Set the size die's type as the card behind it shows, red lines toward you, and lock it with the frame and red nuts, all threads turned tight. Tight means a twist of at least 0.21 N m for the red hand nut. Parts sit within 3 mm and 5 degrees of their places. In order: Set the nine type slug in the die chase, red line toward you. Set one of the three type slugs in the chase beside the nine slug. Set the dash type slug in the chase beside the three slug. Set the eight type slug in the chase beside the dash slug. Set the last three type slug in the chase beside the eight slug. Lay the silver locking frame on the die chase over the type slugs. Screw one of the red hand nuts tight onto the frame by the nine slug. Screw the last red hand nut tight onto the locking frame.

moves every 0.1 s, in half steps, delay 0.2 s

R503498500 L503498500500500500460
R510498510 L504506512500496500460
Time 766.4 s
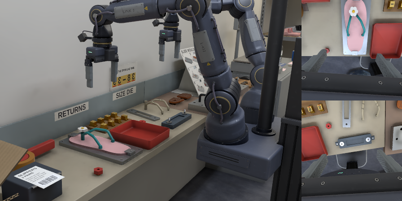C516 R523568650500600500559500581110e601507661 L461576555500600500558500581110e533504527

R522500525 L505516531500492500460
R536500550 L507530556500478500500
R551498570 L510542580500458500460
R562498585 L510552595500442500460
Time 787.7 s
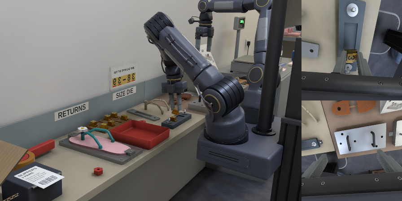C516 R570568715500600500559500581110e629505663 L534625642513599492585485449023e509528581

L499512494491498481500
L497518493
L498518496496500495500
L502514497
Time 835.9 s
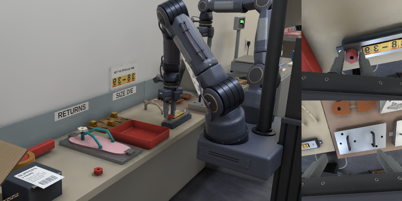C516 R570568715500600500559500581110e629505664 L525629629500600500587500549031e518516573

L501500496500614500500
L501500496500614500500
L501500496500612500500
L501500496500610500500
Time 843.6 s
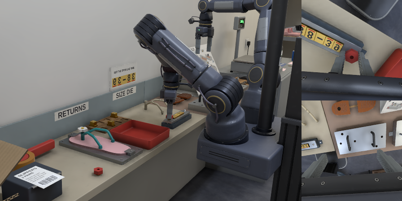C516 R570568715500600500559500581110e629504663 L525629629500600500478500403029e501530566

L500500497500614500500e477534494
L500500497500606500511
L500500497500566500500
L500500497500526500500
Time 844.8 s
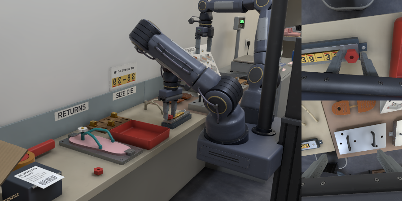C516 R570568715500600500559500581110e629505663 L525629629500600500448500415040e498533565

L501498498500390500500
L501498498500390500500e520478509
L501500498500392500500
L501500498500390500500
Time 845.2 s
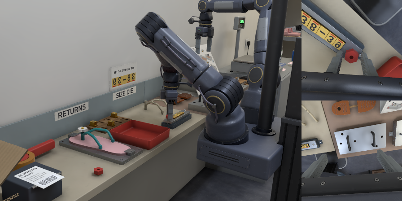C516 R570568715500600500559500581110e629504663 L525629629500600500525500403040e503527567

L501498498500390500500
L501498498500392500500
L500498497500392500500
L500500497498390499500e525484510
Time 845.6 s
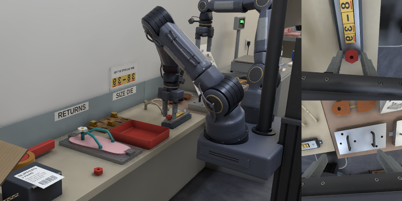C516 R570568715500600500559500581110e629504664 L525629629500600500581500441040e507523569

L501498498498390499500
L501498498500390500500
L501498498500388500500
L502500497500390500500
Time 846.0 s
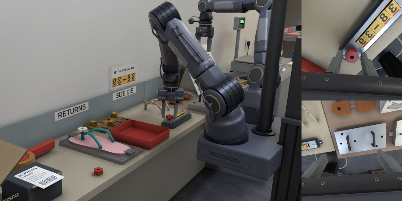C516 R570568715500600500559500581110e629505663 L525629629500600500597500526040e515518572

L501498498500390500500e528484512
L501498498499392502500
L500498497500390500500
L501500498500392500500
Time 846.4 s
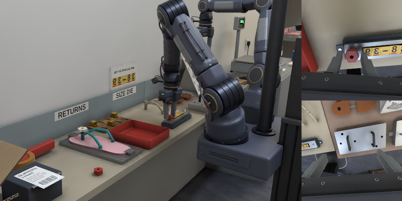C516 R570568715500600500559500581110e629505663 L525629629500600500550500587040e522514574

L500500497500392500500
L501498498500390500500
L501498498500390500500e533490516
L501498498500396500460
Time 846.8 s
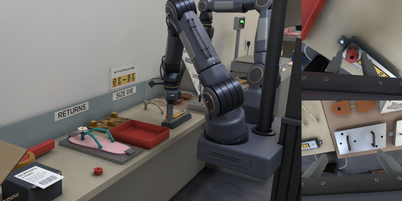C516 R570568715500600500559500581110e629505664 L525629629501600500473500596040e530511578

L500500497500420500500
L500500497499446502500
L500500497499474502500
L501498498
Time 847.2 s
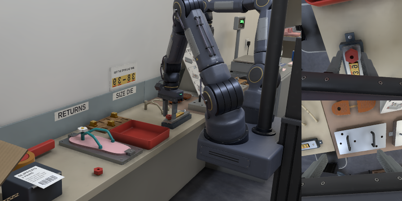C516 R570568715500600500559500581110e629505664 L525629629500600500424500565040e535510580

hold
hold
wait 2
L501498498501546498500
L501498498501590498500
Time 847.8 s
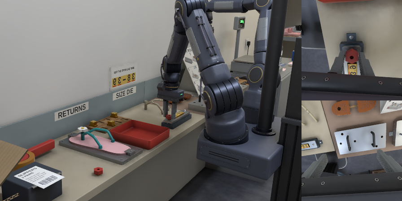C516 R570568715500600500559500581110e629505664 L525629629500600500421500562031e536510581

L501498498501612498500e454512478
L502498497500614500500
L502498497501614498500
L502498497501614498500
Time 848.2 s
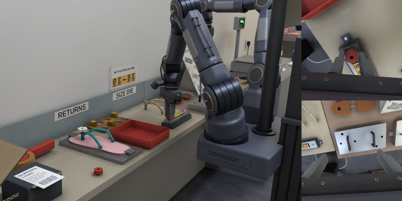C516 R570568715500600500559500581110e629505663 L525629629500600500462500592031e531511578

L502498497501614498500
L502498497500614500500
L502498497500612500500e460520484
L502498497501612498500
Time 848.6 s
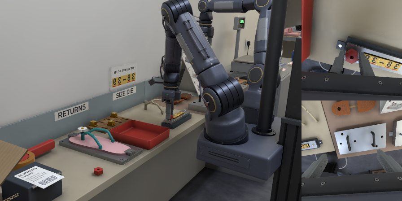C516 R570568715500600500559500581110e629505663 L525629629500600500550500586031e521514574

L502498497501612498500
L501498496500612500500
L501498496500612500500
L501498496498612499500
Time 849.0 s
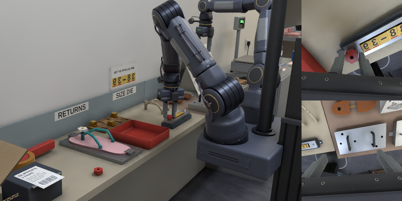C516 R570568715500600500559500581110e629505663 L525629629500600500595500533031e515517572

L501498496498614499500
L501498496500612500500
L501498496500612500500e465530488
L501498496500610500500
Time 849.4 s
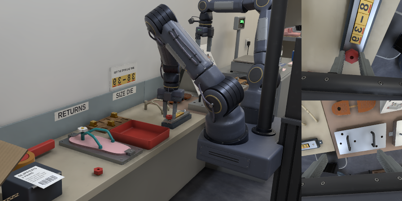C516 R570568715500600500559500581110e629505663 L525629629500600500589500454031e509522570

L501498496500612500500
L500498497500614500500
L500498497500616500500
L500498497500612500500
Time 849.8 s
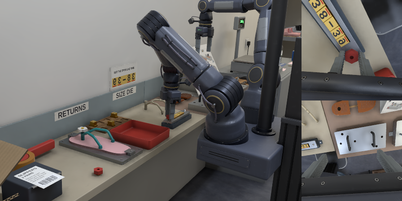C516 R570568715500600500559500581110e629504663 L525629629500600500529500404030e503527567

L500498497500612500500e474532492
L500498497500614500500
L500498497500612500500
L500498497500606500510
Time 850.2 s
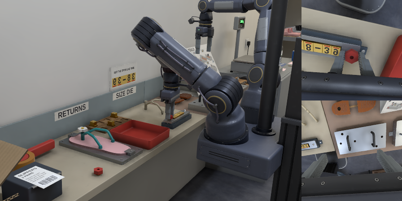C516 R570568715500600500559500581110e629504663 L525630629500600500450500414030e498533566

L500498497500570500500
L500498497500528500500
hold
L503500500500492500500
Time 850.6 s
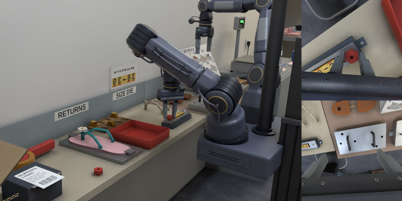C516 R570568715500600500559500581110e629504663 L525629629500600500406500467041e495538564

L503500500500454500500e503496502
L501498498500414500500
L501498496500394500500
L501498498500390500500
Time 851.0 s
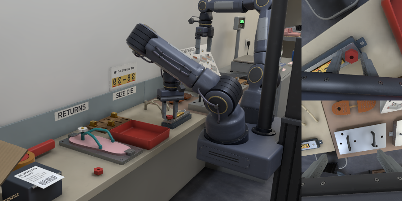C516 R570568715500600500559500581110e629505663 L525630629500600500414500448040e496536565

L501498498500390500500
L501498498500390500500e519478508
L501498498500388500500
L501500498500390500500
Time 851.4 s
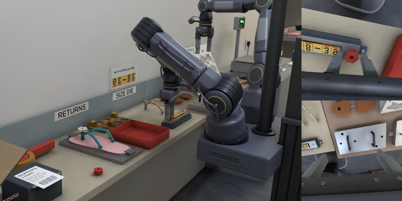C516 R570568715500600500559500581110e629505663 L525629629500600500477500403040e500530566

L501498498500390500500
L501498498500390500500
L501498498500390500500
L501500498500388500500e525480510
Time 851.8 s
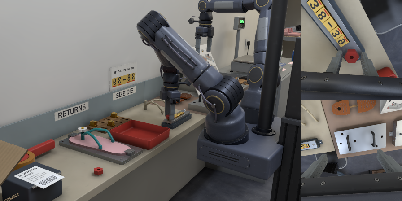C516 R570568715500600500559500581110e629504663 L525629629500600500553500415040e506525568

L500498497500390500500
L500498497500388500500
L501498498500390500500
L501500498500390500500
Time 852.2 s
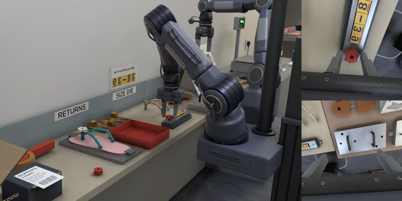C516 R570568715500600500559500581110e629505663 L525630629500600500595500470040e510521570

L502500497500392500500
L501498498500390500500e525486513
L501498498500388500500
L500498497500388500500
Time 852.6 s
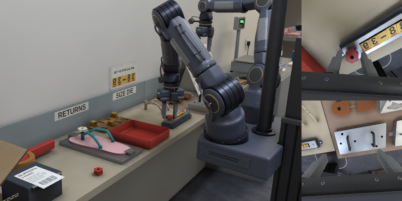C516 R570568715500600500559500581110e629505663 L525630629500600500589500546040e517517573

L501498498500390500500
L501498498500390500500
L501500498500388500500
L501500498500390500500
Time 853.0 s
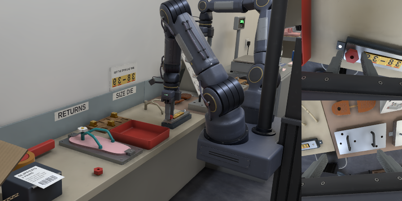C516 R570568715500600500559500581110e629505664 L525629629500600500528500596040e524513575

L500500497500390500500
L500498497500396500460e530492513
L501498498500418500500
L501498498500446500500
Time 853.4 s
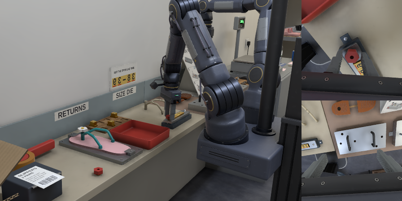C516 R570568715500600500559500581110e629505664 L525630629500600500450500587040e532511579

L500500497500474500500
hold
hold
hold
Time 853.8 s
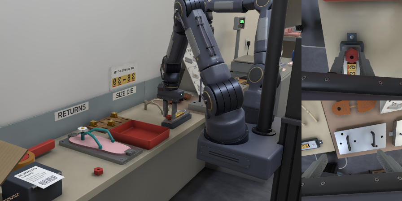C516 R570568715500600500559500581110e629505664 L525629629500600500418500558031e535510581

hold
L501500496500546500500
L501500496500592500500
L501500496500612500500
L501500496500614500500
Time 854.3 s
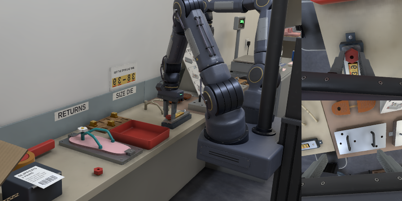C516 R570568715500600500559500581110e629505664 L525629629500600500432500574031e534510580

L500500497500612500500e457516482
L500500497501614498500
L500500497501616498500
L500500497500614500500
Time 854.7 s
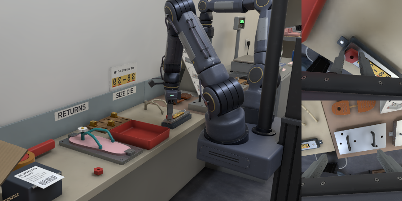C516 R570568715500600500559500581110e629505663 L525629629500600500518500598031e524513576

L500500497502614501500
L500500497502612501500
L500500497501612498500
L500500497500614500500e461524485
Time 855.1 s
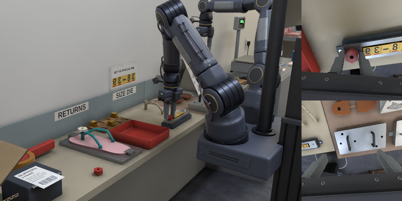C516 R570568715500600500559500581110e629505663 L525630629500600500584500554031e517516573

L501500498500616500500
L501500498500616500500
L501500498500616500500
L501500498500616500500
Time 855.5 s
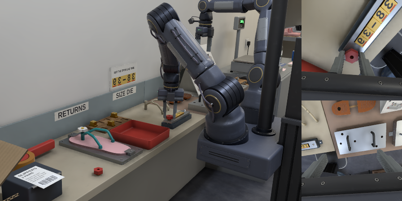C516 R570568715500600500559500581110e629505663 L525630629500600500597500476031e510521570

L501500498500614500500
L502500497501614498500e466530489
L502500497501612498500
L502500497500616500500
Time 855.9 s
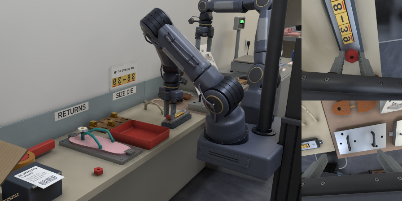C516 R570568715500600500559500581110e629505663 L525630629500600500558500418031e506525569

L502500497500616500500
L502500497500614500500e472534491
L502500497500612500500
L502500497500616500500
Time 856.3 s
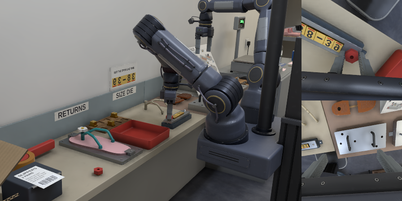C516 R570568715500600500559500581110e629504663 L525630629500600500479500402031e500530566

L502500497500616500500
L501500496500606500510
L501500496500568500500
L501500496500526500500
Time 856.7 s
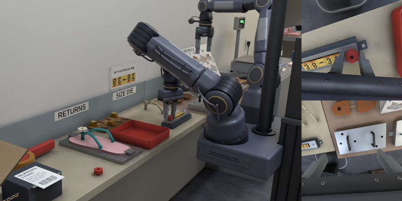C516 R570568715500600500559500581110e629505663 L525630629500600500410500456031e495537565

L501498498
L502498501500494500500e497506500
L501498498500456500500e503496502
L501500498500414500500
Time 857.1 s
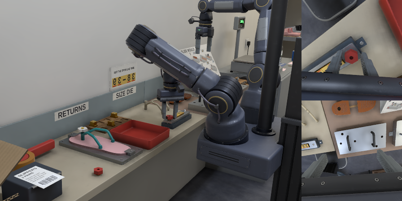C516 R570568715500600500559500581110e629505663 L525630629500600500406500466041e494538564

L501498498500394500500
L501498498500388500500
L500498497500386500500e520476507
L501500498500388500500
